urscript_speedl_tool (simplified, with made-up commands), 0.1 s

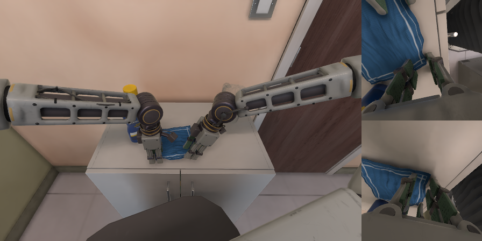R 40 515 365, -39 92 -2, 7 0 -100, 32. L -95 523 351, 0 100 0, 8 0 -100, 33. Camera 543, 0 69 72, 100 0 0

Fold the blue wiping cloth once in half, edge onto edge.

right: speedl(in_tool([-0.002, -0.007, 0.004, 0.00, 0.00, 0.00]), a=5)
right: rq_move(194)
left: speedl(in_tool([-0.001, -0.008, 0.003, 0.00, 0.00, 0.00]), a=5)
left: rq_move(192)
